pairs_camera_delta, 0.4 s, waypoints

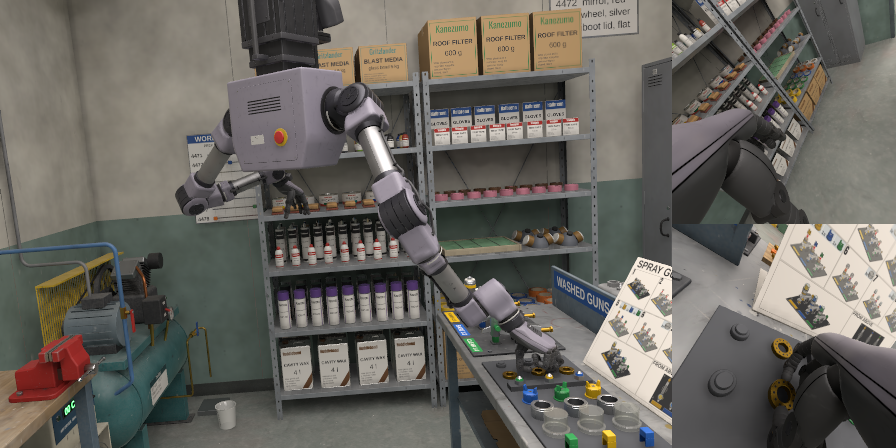R 496 368 1332, 5 99 14, 94 0 -33, 16, tips 15 24 108, 23 67 109, 5 44 70, -11 40 62, -27 38 57. L -152 -40 2106, 8 99 13, -61 15 -78, 96, tips 15 12 123, 26 -105 124, 5 -106 125, -16 -106 122, -40 -102 103. Base. Camera 583, -8 -99 -13

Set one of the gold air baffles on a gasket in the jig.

R: position x=-4 y=-39 z=+18 rotation rx=-0.3 ry=-2.9 rz=-0.4 grip=-15 thumb thumb_x=+2 thumb_y=+8 thumb_z=-3 index index_x=-1 index_y=-8 index_z=-2 middle middle_x=+0 middle_y=+0 middle_z=-4 ring ring_x=+0 ring_y=+1 ring_z=-4 little little_x=+0 little_y=+0 little_z=-3 | L: position x=+0 y=+0 z=+0 | base forward=+0 left=+0 turn_left=+0.0
